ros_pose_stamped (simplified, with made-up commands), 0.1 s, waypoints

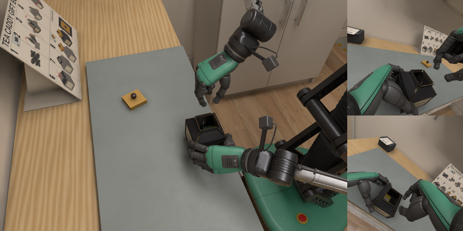R 499 -30 164, 2 3 -100, 100 5 2, 9, tips 15 30 124, 16 64 125, 6 43 74, -10 40 66, -22 39 60. L 517 33 74, -1 -82 -57, -100 1 0, 93, tips 16 9 124, 21 -99 125, 4 -97 126, -12 -98 122, -28 -93 108. Base. Camera 712 455 742, -14 -62 -77, -97 25 -2
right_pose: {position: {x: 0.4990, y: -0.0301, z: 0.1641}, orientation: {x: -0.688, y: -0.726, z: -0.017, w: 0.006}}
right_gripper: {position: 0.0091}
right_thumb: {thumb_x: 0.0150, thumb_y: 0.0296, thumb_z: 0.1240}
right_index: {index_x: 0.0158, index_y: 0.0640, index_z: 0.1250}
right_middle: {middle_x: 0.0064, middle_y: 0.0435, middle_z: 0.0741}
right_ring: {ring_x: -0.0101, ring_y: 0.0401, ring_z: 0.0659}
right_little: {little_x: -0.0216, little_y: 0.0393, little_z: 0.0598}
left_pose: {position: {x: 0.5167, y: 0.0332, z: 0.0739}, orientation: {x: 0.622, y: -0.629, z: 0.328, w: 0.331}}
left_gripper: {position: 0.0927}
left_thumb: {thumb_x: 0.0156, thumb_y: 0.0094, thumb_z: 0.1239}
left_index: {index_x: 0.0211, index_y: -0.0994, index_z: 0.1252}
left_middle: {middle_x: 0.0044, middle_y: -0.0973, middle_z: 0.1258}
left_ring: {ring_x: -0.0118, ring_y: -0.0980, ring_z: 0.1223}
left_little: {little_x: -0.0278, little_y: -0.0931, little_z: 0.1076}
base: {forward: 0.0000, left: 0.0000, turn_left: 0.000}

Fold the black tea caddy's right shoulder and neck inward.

right_pose: {position: {x: 0.4938, y: -0.0042, z: 0.1561}, orientation: {x: -0.701, y: -0.713, z: -0.011, w: -0.006}}
right_thumb: {thumb_x: 0.0152, thumb_y: 0.0295, thumb_z: 0.1240}
right_index: {index_x: 0.0157, index_y: 0.0643, index_z: 0.1250}
right_middle: {middle_x: 0.0063, middle_y: 0.0418, middle_z: 0.0724}
right_ring: {ring_x: -0.0102, ring_y: 0.0410, ring_z: 0.0649}
right_little: {little_x: -0.0214, little_y: 0.0393, little_z: 0.0599}
left_pose: {position: {x: 0.5150, y: 0.0340, z: 0.0698}, orientation: {x: 0.626, y: -0.626, z: 0.325, w: 0.333}}
left_gripper: {position: 0.0774}
left_thumb: {thumb_x: 0.0141, thumb_y: -0.0066, thumb_z: 0.1266}
left_index: {index_x: 0.0199, index_y: -0.0904, index_z: 0.1271}
left_middle: {middle_x: 0.0039, middle_y: -0.0887, middle_z: 0.1255}
left_ring: {ring_x: -0.0118, ring_y: -0.0969, ring_z: 0.1227}
left_little: {little_x: -0.0278, little_y: -0.0930, little_z: 0.1076}
base: {forward: -0.0005, left: 0.0000, turn_left: 0.000}
